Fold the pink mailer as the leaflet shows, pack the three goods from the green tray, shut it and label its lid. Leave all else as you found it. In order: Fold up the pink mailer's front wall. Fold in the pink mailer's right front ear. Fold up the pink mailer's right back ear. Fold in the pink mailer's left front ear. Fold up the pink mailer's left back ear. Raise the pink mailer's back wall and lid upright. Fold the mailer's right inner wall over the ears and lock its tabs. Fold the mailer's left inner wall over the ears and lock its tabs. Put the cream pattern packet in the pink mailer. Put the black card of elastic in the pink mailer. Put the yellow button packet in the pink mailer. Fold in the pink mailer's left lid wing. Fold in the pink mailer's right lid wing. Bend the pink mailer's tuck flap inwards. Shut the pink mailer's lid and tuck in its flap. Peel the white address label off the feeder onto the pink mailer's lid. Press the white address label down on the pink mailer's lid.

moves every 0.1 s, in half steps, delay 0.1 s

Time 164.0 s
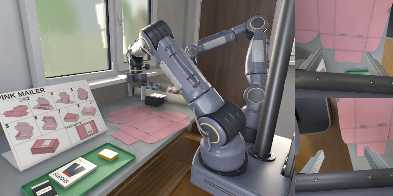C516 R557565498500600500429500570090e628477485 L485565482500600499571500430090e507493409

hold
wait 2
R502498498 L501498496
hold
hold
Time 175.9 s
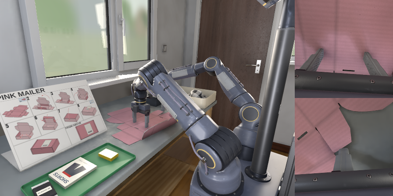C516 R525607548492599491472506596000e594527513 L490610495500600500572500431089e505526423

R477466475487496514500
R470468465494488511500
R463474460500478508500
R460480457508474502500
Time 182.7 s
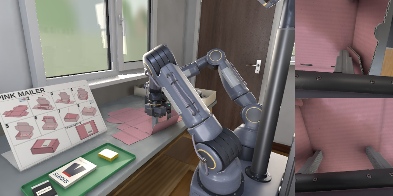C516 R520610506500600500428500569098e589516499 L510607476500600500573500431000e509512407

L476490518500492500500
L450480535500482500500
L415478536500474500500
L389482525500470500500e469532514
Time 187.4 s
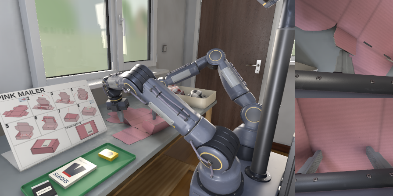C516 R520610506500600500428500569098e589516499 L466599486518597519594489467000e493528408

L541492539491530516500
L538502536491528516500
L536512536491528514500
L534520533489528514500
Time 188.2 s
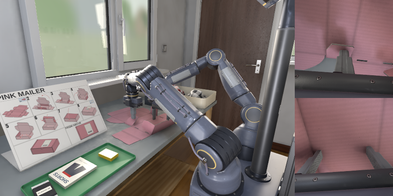C516 R520610506500600500428500569098e589516499 L480603500502600501574499433000e502531426

L505524505500500500540
L502508500500500498540
L501488496500500500540
L496474489500500500540
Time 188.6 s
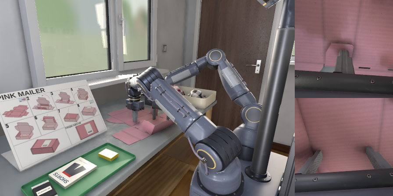C516 R520610506500600500428500569098e589516499 L481608502500600500572500431000e503533428

L483466474500500500540
L469472461500498500540
L466486458500498500540
L472498466500500500540
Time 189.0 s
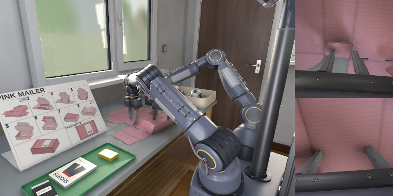C516 R520610506500600500428500569098e589516499 L478602497500600500572500431045e502530424

L484504478500500500540
L495506493500500500536
hold
hold
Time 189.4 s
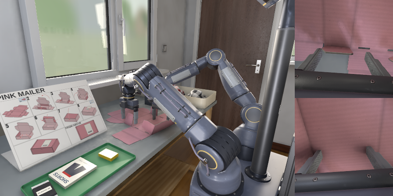C516 R520610506500600500428500569098e589516499 L474603492500600500572500431102e500529420

hold
hold
hold
hold
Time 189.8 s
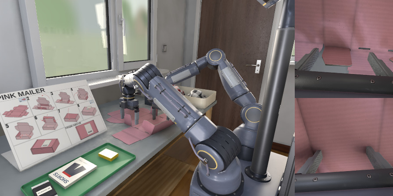C516 R520610506500600500428500569098e589516499 L474603492500600500572500431110e500529420

hold
R502522498 L511498488
R502524498 L521496478
L523486476
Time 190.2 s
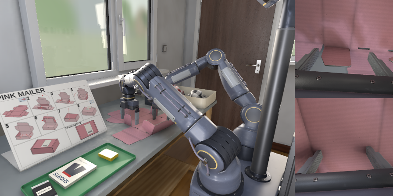C516 R520610506500600500428500569098e589516499 L475603492500600500572500431110e500528420

L525478477
L527474477495500495500
L527474477491500492500
L527476477490502490500
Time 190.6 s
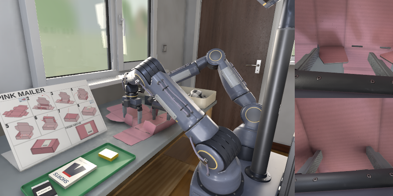C516 R520610506500600500427500568098e589516499 L479599488500600500573501431110e502523415

L527476475490502488500
L530482473488500487500
L531486469488500487500
L533492470488500487500
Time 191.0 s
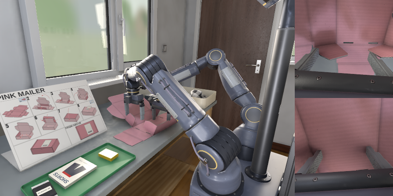C516 R520610506500600500426500568098e589516499 L483593484505600496572493431110e503520413

L533496470488500487500
L533506470490500490500
L533514470491500492500
L523516476
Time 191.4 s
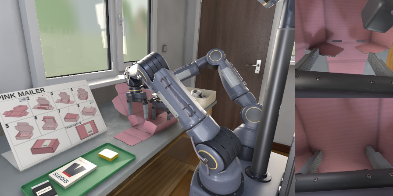C516 R520610506500600500426500568098e589516499 L488590479510599491572487431110e504518410

hold
hold
hold
L511514488495494495500
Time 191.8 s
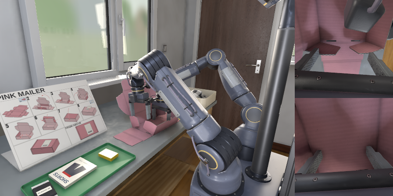C516 R520610506500600500426500568098e589516499 L491590476510599491572487431110e505516408

L520514482495490495500
L523518478
L523520478498496498500
L516526483505498505500
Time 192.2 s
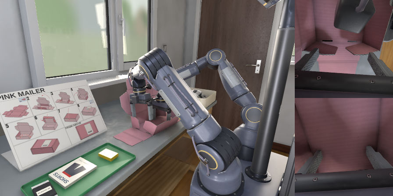C516 R520610506500600500426500568098e589516499 L493591474510599491574487434110e506515406

L508530489510500512492
L500524498506500509500
L497520504500500502484
L498522510500498502500
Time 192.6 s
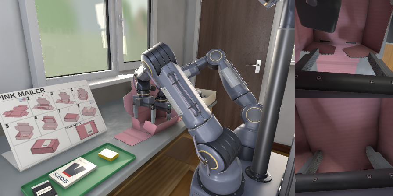C516 R520610506500600500426500568098e589516499 L495593472503600498575496434110e508511401

L504520513502498502492
L507520516504500503500
R502522502 L507520514503500505500
R502508502 L510520512504502503500
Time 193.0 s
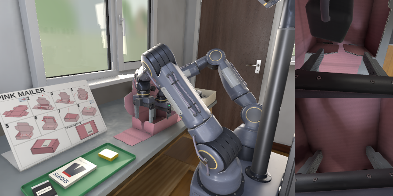C516 R520610506500600500426500568098e589516499 L495594475501600499576499435087e508511403

R502490502 L511520508
R504462503 L507520504502500500500
R505434505500504500460
R509410508500506500460
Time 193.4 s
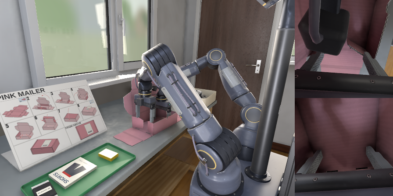C516 R520607506500600500427500569098e590515498 L496594477499600501575501434087e509511403

R515400515500514500460
R535420538500536500500
R555446562500558500500
R570476577500570500460
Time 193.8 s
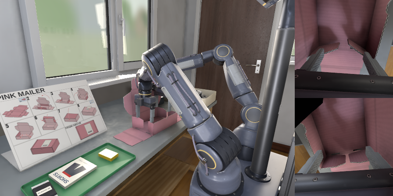C516 R524589510500600500437500577088e598509496 L496594477499600501575501434087e509511403

R577494585500574500460
R577510585500572500460
R577518585500572500460
R575524582500572500462
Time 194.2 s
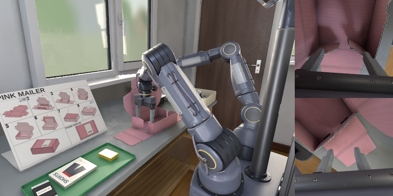C516 R539586528500600500484500599038e607507496 L496594477499600501575501434087e509511403

R570534577500572498500
R560556567500572498500
R543574549500570500500
R525578526500558500500
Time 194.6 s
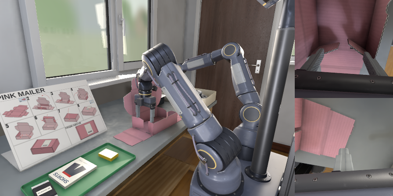C516 R553594544500600500536500593000e611508499 L496594477499600501575501434087e509511403

R511566508502546500500
R502540498502526500500
R498512498500508500500
hold
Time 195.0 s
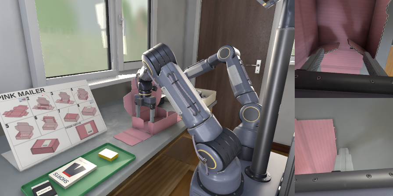C516 R556608548500600500565500576000e608511502 L496594477499600501575501434087e509511403

R500498498500500500500
hold
R500500498
R498510498 L504520499
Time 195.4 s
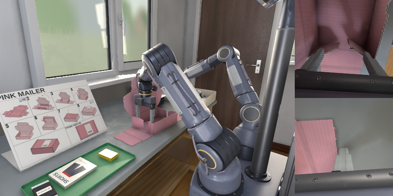C516 R556608548500600500566500575000e607511502 L496594477499600501575501434087e509511403

R495518495
R492516490
R488504487
R492488490495500505500
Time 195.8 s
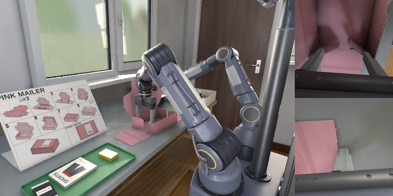C516 R555611547500600500566500575000e606512503 L496594477499600501575501434087e509511403

R493476493488500510500
R492466490485498513500
R489462485485498513500
R485460483487500514500
